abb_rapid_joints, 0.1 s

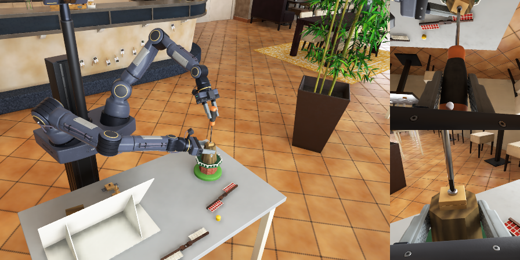R joints -12 105 56 55 -6 -16 100, 584 361 161, 53 81 -26, 84 -55 0, 62. L joints 48 23 42 90 -23 36 -22, 581 358 357, 59 -16 -79, 27 96 0, 34. Torso joints 581. Base. Camera 1297 -647 1018, -54 66 -52, 75 66 5
T_ROB_R: MoveAbsJ [-12.2,105.1,56.1,55.5,-5.8,-16.0,99.9], vmax, fine, tool0;
T_ROB_R: g_MoveTo 61.6;
T_ROB_L: MoveAbsJ [48.4,23.3,41.6,89.9,-23.0,36.1,-22.2], vmax, fine, tool0;
T_ROB_L: g_MoveTo 33.8;
Set_torso [581.0];
Set_base [0.0,0.0,0.0];

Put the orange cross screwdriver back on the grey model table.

T_ROB_R: MoveAbsJ [-12.2,105.0,56.1,55.4,-5.8,-15.8,99.8], vmax, fine, tool0;
T_ROB_R: g_MoveTo 51.6;
T_ROB_L: MoveAbsJ [48.2,22.8,41.5,89.7,-22.9,36.6,-21.6], vmax, fine, tool0;
T_ROB_L: g_MoveTo 31.2;
Set_base [0.0,-0.1,0.0];
